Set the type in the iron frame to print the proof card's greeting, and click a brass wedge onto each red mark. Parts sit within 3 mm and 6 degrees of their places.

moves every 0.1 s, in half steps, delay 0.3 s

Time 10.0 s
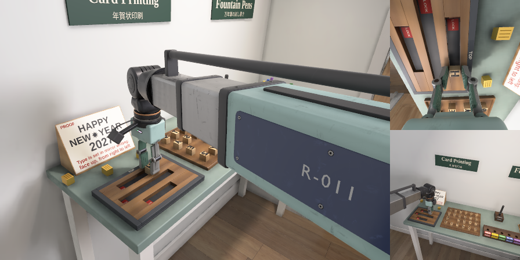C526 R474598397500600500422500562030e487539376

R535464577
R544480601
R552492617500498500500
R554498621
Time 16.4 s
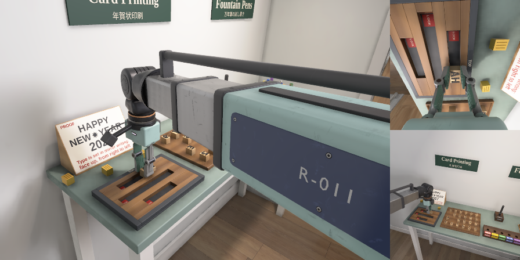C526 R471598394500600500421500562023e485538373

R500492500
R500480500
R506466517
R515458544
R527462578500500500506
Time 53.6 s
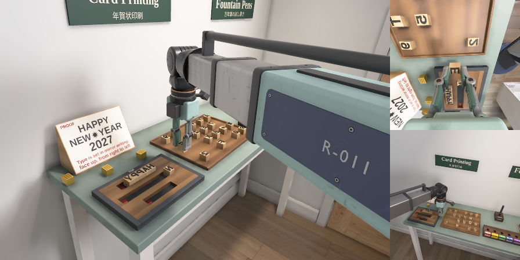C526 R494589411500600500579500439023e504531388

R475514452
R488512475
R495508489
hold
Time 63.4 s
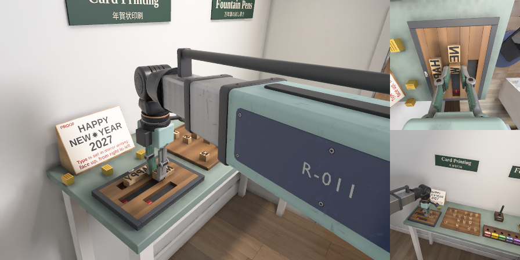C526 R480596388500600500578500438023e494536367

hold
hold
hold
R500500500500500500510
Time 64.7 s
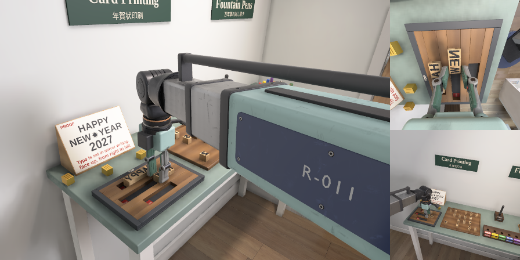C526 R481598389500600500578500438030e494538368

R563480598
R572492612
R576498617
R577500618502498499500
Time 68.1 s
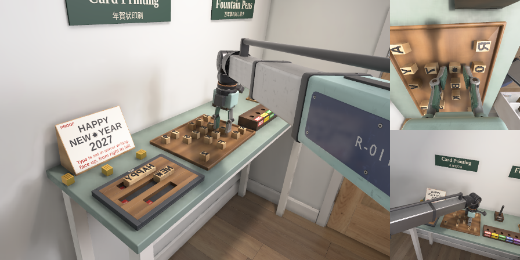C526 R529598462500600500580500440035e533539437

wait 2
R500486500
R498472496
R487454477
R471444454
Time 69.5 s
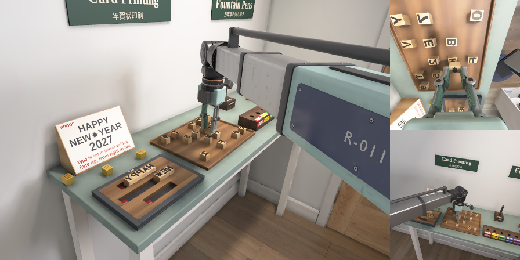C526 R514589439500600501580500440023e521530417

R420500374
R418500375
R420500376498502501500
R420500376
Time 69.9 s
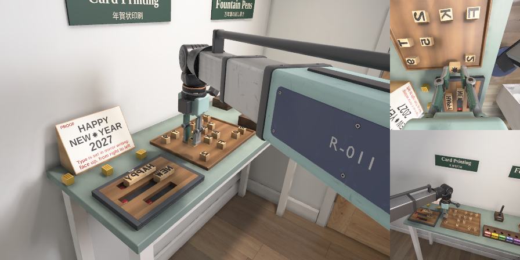C526 R500589418500600501579500439023e510530397

R424502383
R431506393
R448512419
R465516446
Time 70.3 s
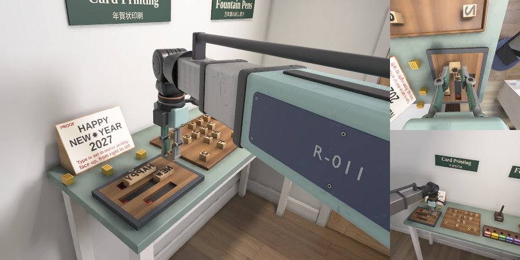C526 R487589398500600501579500438023e500530378

R482512471
hold
hold
hold
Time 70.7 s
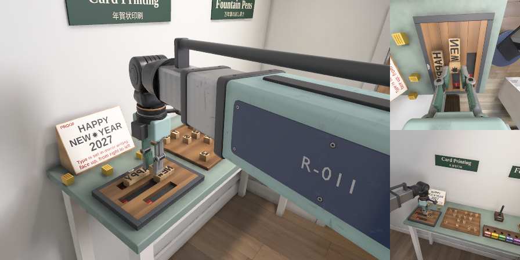C526 R478591385500600500579500438023e492531365

hold
R500510500
R500520500
R500526500
R500526500
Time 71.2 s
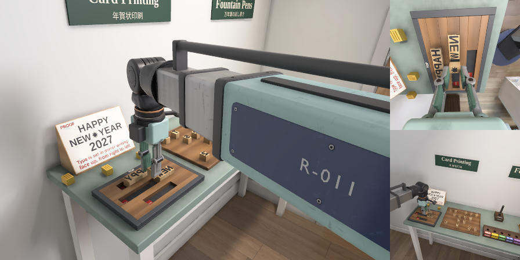C526 R478591384500600500578500438023e491532363

R500526500
R501524502
R502518504
R504512505
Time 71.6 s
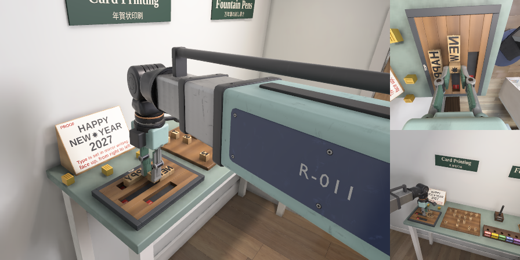C526 R478595384500600500579500438023e491535364

R504508505
hold
hold
hold
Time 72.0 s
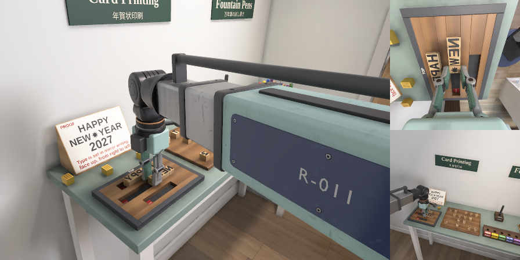C526 R478598385500600500579500438023e492538364

hold
hold
R500500500500500500510
R500500500500500500507
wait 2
R500494500
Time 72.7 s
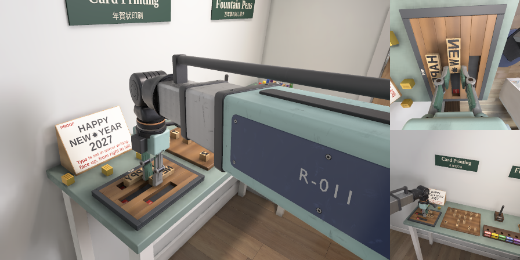C526 R478598385500600500579500438023e492538364

R500484500
R504470513
R511458537
R521460567500500500506
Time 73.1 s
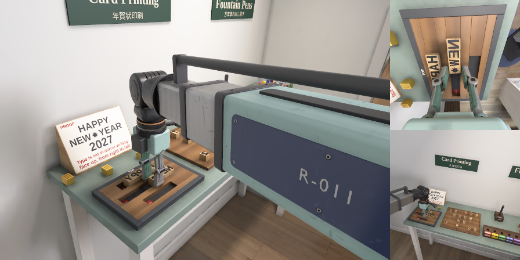C526 R478598385500600500579500438030e492538364

R531472596500498500500
R537486618
R540496629
R542500633500498500500
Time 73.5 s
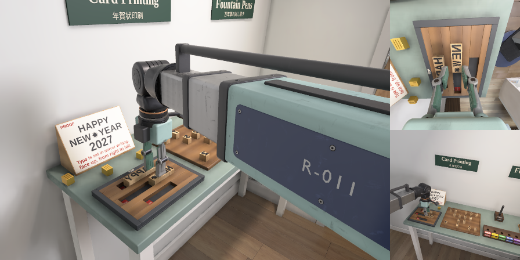C526 R480592390500600500579500438030e493533369

R542500633500496500500
R542500633
R542500633
R542500633502498499500
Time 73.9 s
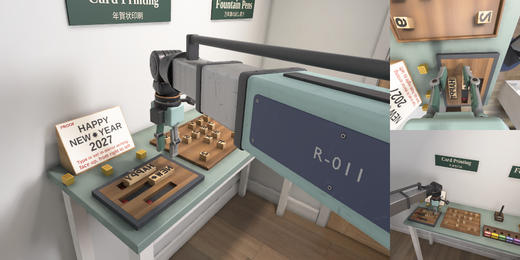C526 R485591407500600500579500439036e497532387

R542500633502496499500
R542500633
R542500633
R542500633502498499500
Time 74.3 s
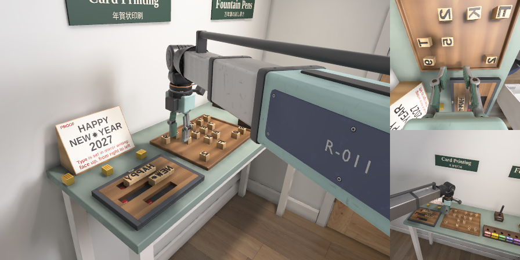C526 R492591429499600500580500440036e502532408

R542500633
R541502627500496500500
R539504619
R531510596
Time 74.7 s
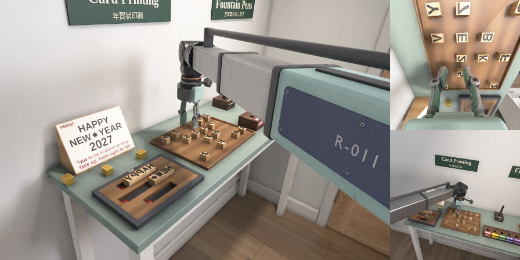C526 R500591453500600500581500442036e508532429

R521516567
R511516537
R506510517
hold
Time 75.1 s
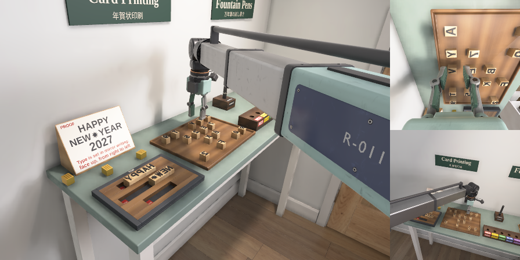C526 R507591473500600500582500443036e513533449

R501502502
hold
hold
R499516498
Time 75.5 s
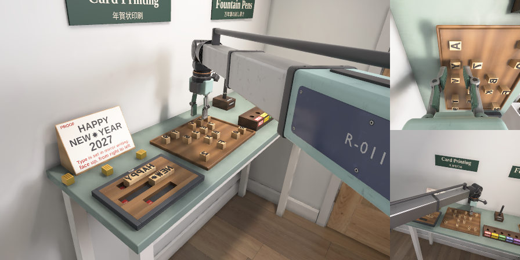C526 R508593478500600500582500443036e514535454

R498528496
R499530498
R499522498
hold
hold
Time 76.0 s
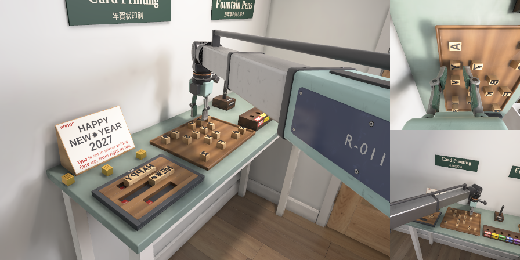C526 R508595478500600500582500443036e514537453

hold
R500500500500500500464
hold
hold
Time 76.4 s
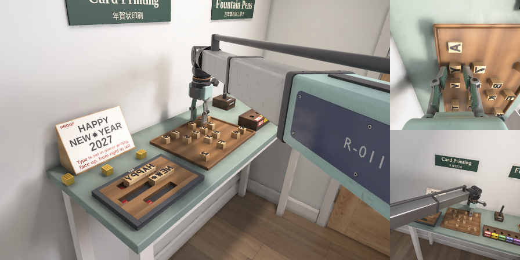C526 R508598477500600500582500443036e514539453

hold
hold
hold
hold
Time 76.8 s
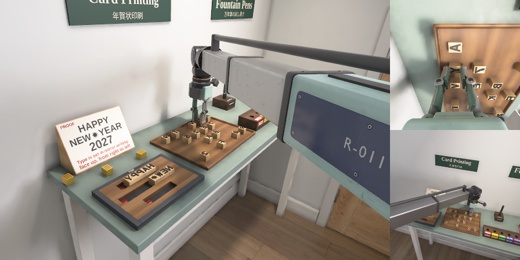C526 R508598477500600500582500443023e514539453

hold
R500488500
R498474496
R491454478
R484444452
R473454416
R464472389502502499500
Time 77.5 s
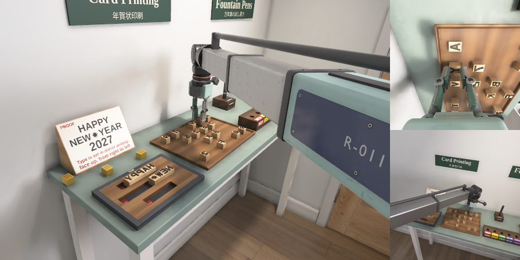C526 R508596477500600500582500443023e514538453

R458488371
R455496364500504500500
R454500362
R454500362
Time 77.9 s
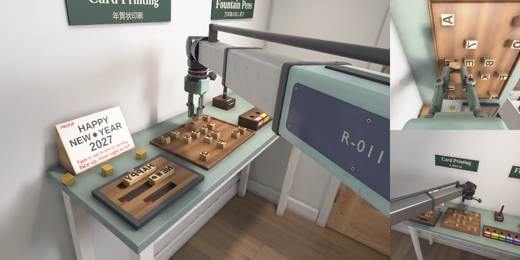C526 R503589464500600501582500443023e511531442

R454500362500502500500
R454500362500502500500
R456500362
R456500362498504501500
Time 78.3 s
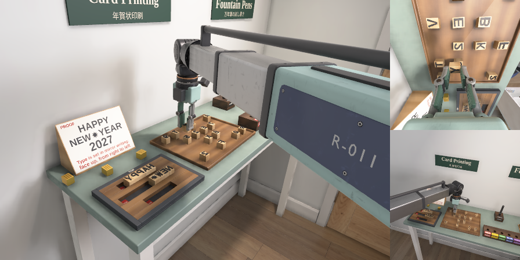C526 R495589441500600501581500441023e505531420

R456500362
R454500362
R453500361498502501500
R454500362500502500500
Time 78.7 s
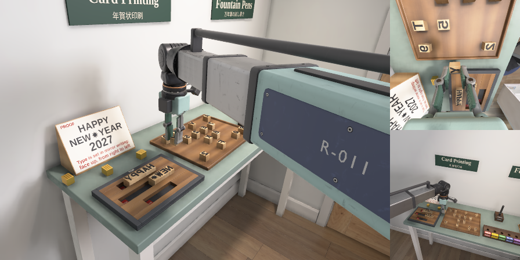C526 R488589418500600501580500440023e499530398

R457502370500504500500
R462506383
R471512412
R481516442
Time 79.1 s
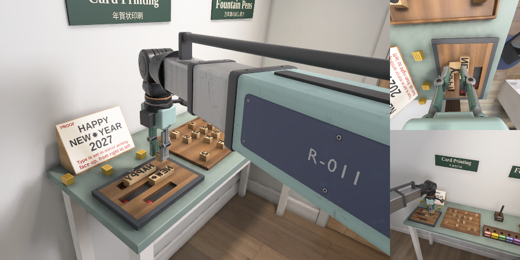C526 R480589396500600501579500439023e493530377

R490512469
R496508487
hold
hold
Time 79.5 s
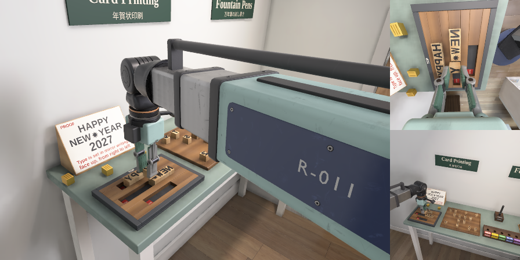C526 R475591382500600501579500438023e490532361

hold
R500508500
R500518500
R500524500
R500526500
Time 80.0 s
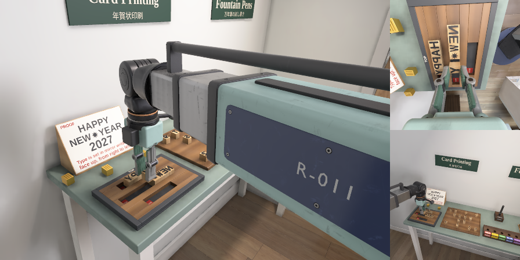C526 R475591381500600501579500438023e489532360

R500526500
R501524502
R502518504
R504512505
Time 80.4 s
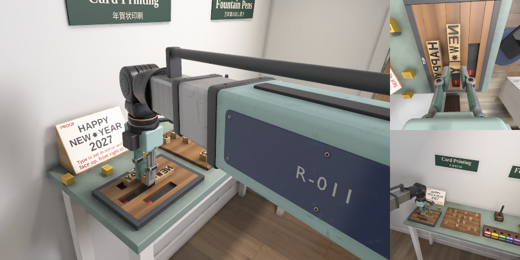C526 R475594381500600501579500438023e489535360

R504508505
hold
hold
hold
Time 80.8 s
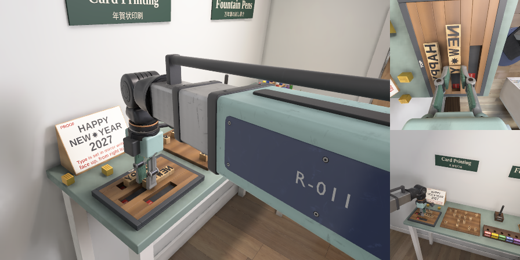C526 R475598381500600501579500438023e489538361

hold
hold
R500502500500500500510
R500502500500500500507
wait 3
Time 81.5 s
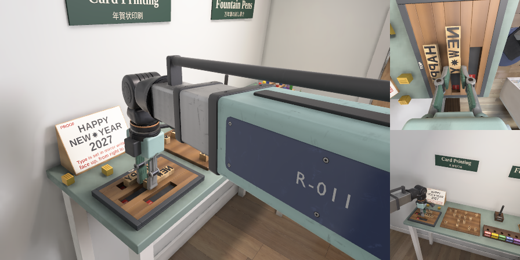C526 R475598381500600501579500438023e490538361

hold
R500492500
R500482500
R506468513
R515458535
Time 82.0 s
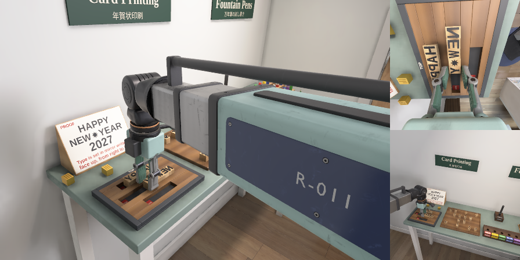C526 R475598381500600501579500438030e490538361

R529460566500500500506
R543472595499498498500
R551488615
R556496626500498500500
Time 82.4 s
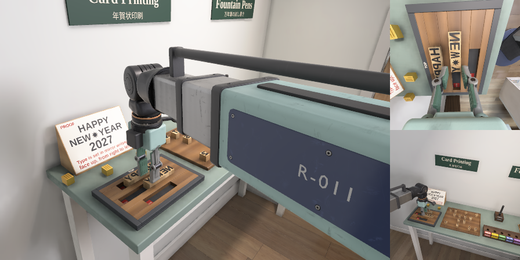C526 R476594383500600501579500438030e490535362

R557500628500498500500
R559500627500498500500
R557500628
R557500628500496500500
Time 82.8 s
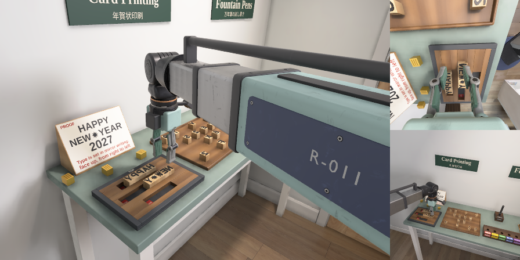C526 R485591403500600500579500439036e496532378

R557500628
R559500627
R560500629502498499500
R558500630502498499500
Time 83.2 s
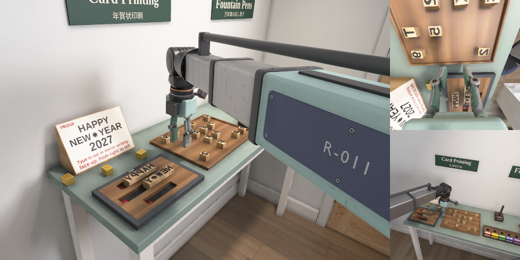C526 R493591421500600500580500440036e503532398

R555502624
R553504614502498499500
R542508593
R529514564
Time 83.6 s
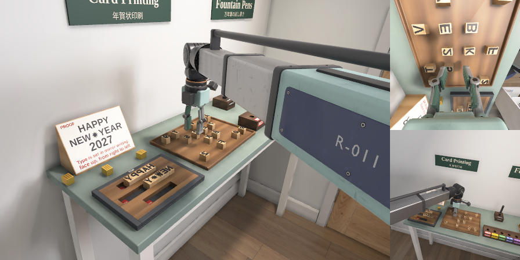C526 R504591445500600500581500441036e511532418

R516516537
R508512516500500500500
hold
hold
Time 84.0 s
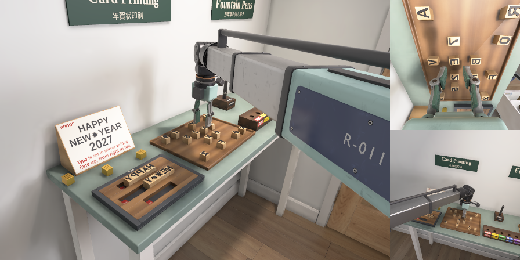C526 R511592459500600500581500442036e517533434

hold
R499516498
R499528498
R499530498500498500500
R500522500
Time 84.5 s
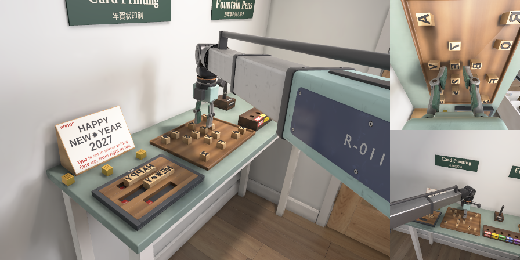C526 R512593460500600500581500442036e518535436

hold
hold
R500502500
R500500500500500500464
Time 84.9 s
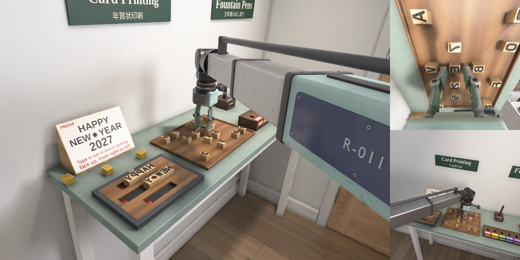C526 R512597460500600500582500442036e518538436

hold
hold
hold
hold
